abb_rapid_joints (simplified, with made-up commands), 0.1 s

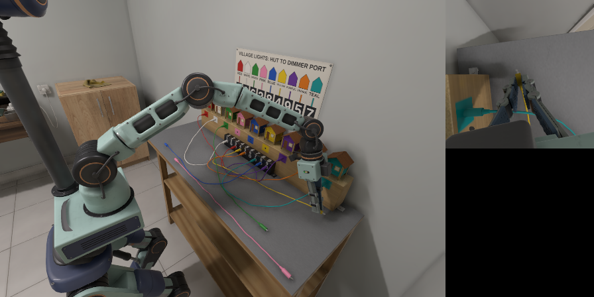R joints 9 56 -35 63 15 54 44, 614 -383 60, 6 -35 -94, -98 -19 1, 11. Torso joints 281. Base. Camera 51 -600 598, 49 69 -53, 82 -57 2
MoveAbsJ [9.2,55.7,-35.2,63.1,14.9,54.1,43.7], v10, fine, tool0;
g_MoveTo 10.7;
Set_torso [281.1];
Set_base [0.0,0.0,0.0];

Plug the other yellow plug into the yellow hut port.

MoveAbsJ [10.8,50.5,-33.1,63.3,13.4,56.2,34.7], v300, fine, tool0;
g_MoveTo 0.0;
Set_base [0.0,-0.1,0.0];
